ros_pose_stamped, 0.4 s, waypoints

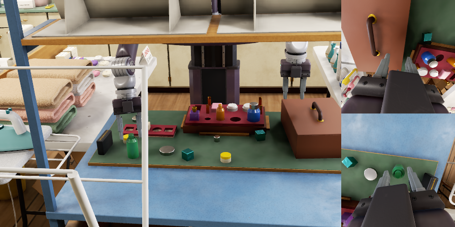R 674 -213 94, 29 9 -95, 31 -95 0, 50. L 466 322 158, 0 0 -100, -1 -100 0, 45. Base. Camera 1955 171 750, -90 -17 -40, -16 98 -6
right_pose: {position: {x: 0.6737, y: -0.2126, z: 0.0943}, orientation: {x: -0.976, y: -0.154, z: -0.153, w: 0.024}}
right_gripper: {position: 0.0500}
left_pose: {position: {x: 0.4663, y: 0.3216, z: 0.1580}, orientation: {x: 1.000, y: -0.003, z: -0.002, w: 0.002}}
left_gripper: {position: 0.0449}
base: {forward: 0.0000, left: 0.0000, turn_left: 0.000}

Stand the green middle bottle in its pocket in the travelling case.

right_pose: {position: {x: 0.6731, y: -0.2125, z: 0.0626}, orientation: {x: -0.976, y: -0.154, z: -0.153, w: 0.021}}
left_pose: {position: {x: 0.4664, y: 0.3214, z: 0.1581}, orientation: {x: 1.000, y: 0.001, z: 0.003, w: -0.001}}
base: {forward: -0.0002, left: 0.0000, turn_left: 0.000}
